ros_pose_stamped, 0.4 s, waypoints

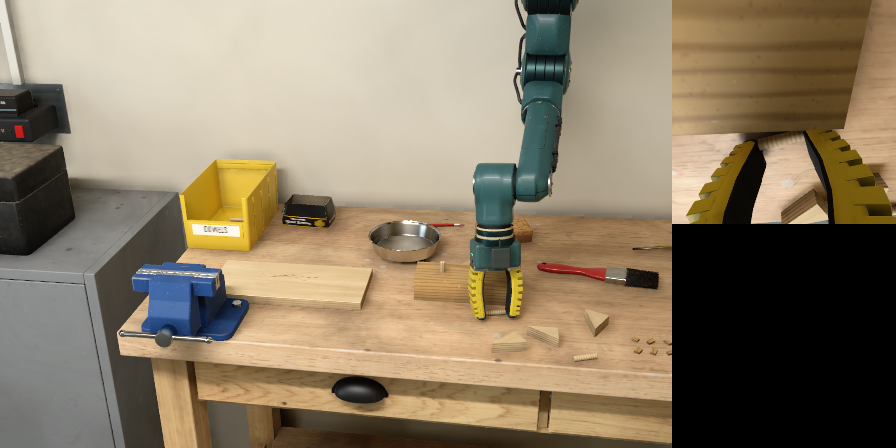R 181 -61 9, 20 5 -98, -25 97 0, 38. Base. Camera 1430 -68 731, -89 -20 -40, -20 98 -4
pose: {position: {x: 0.1812, y: -0.0614, z: 0.0094}, orientation: {x: -0.125, y: 0.987, z: 0.014, w: 0.104}}
gripper: {position: 0.0382}
base: {forward: 0.0000, left: 0.0000, turn_left: 0.000}

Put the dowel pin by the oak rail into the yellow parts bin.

pose: {position: {x: 0.1805, y: -0.0621, z: 0.0765}, orientation: {x: -0.125, y: 0.986, z: 0.015, w: 0.105}}
gripper: {position: 0.0351}
